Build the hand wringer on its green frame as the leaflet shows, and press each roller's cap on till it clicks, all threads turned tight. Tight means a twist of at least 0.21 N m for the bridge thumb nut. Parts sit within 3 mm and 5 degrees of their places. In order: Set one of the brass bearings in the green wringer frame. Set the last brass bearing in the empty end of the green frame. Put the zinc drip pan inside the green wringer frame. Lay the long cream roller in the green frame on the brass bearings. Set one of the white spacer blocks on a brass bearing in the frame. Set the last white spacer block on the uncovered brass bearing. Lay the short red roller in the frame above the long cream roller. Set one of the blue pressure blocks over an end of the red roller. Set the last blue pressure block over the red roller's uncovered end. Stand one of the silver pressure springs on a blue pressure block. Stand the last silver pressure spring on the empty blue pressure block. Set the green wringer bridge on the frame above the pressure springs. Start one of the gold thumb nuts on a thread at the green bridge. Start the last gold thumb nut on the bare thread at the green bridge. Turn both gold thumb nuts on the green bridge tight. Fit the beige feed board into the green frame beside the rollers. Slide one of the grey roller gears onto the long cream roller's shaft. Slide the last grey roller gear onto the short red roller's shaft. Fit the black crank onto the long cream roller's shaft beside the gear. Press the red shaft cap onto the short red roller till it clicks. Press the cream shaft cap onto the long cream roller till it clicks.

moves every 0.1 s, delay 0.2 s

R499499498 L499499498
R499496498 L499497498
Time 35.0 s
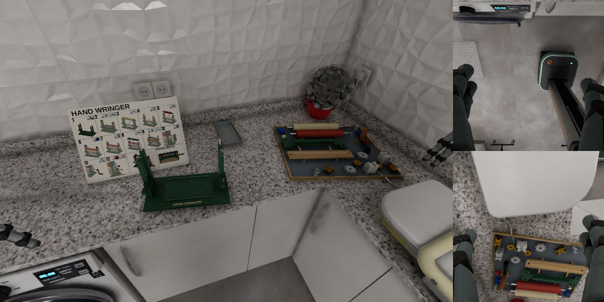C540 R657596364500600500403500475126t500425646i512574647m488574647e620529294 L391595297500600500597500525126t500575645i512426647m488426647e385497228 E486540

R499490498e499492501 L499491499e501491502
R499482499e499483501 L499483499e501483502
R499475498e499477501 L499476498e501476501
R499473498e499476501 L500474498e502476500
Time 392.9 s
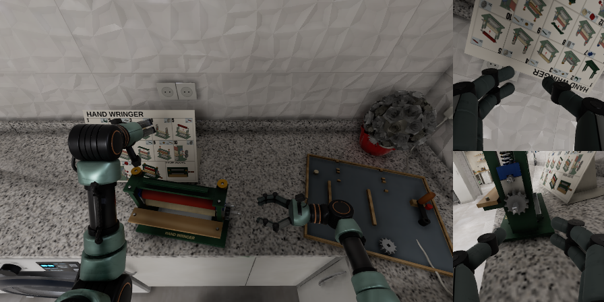C548 R535664333404523513518519597055t500463645i512535647m488535646e584628249 L435609369492562578406522473034t500526645i512475647m488475647e438628267 E500549

R557501497485506483500
R554501493486508484500
R554502490486510483500
R552502488487511483500
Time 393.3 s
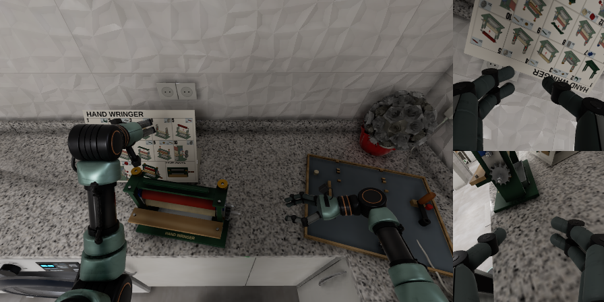C548 R559665333413548512531534589055t500463645i512535647m488535646e600621248 L435609369492562578406522473034t500526645i512475647m488475647e438628267 E500549

R551502488487513483500
R551502486487514482500
R550501486487514482500
R548500485487514482500
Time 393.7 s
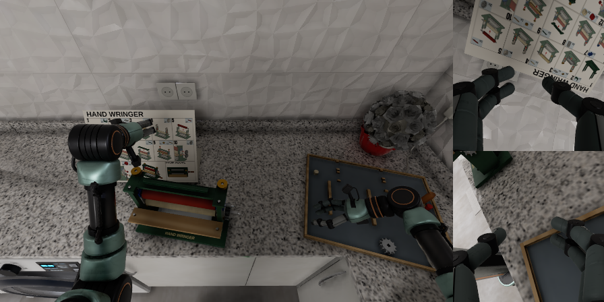C548 R585667327433573515558539571055t500463645i512535647m488535646e615611241 L435609369492562578406522473034t500526645i512475647m488475647e437628267 E500549

R548500485487515482500
R548500484488516481500
R547499484488517480500
R546498483488518480500
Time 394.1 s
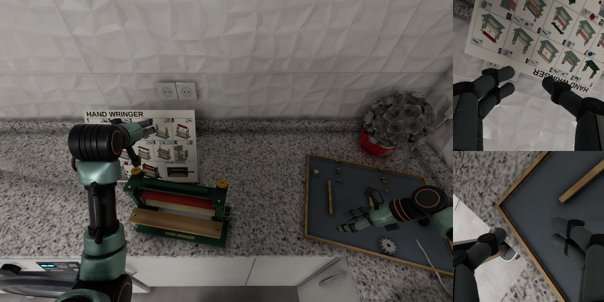C548 R606668321458590512581531549055t500463645i512535647m488535646e626598237 L435609369492562578406522473034t500526645i512475647m488475647e437628267 E500549

R546497482489518480500
R545497481490518481500
R543497481492517482500
R534497484494514485500
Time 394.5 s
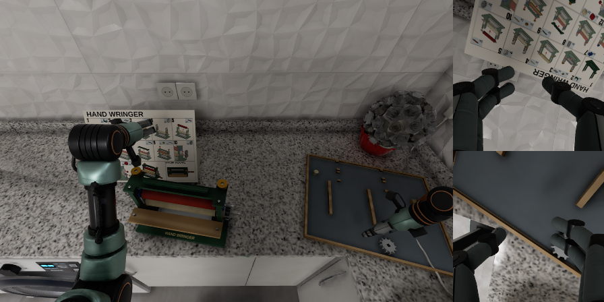C548 R623668315484598505596515525055t500463645i512535647m488535646e633585236 L435609369492562578406522473034t500526645i512475647m488475647e437628267 E500549

R522497488496509489500
R510497494498505494500
R503498497
hold
